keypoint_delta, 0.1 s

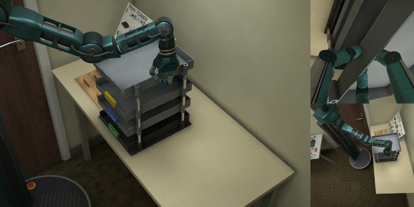R 18 1020 1230, -21 93 30, -53 -37 76, 0, tips 0 -11 152, 6 3 151, -5 3 152. Base. Camera 1363, 0 68 73, 100 0 0

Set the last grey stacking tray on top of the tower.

R500507498520515473477482534t500531478i466481466m534481465 B500500500
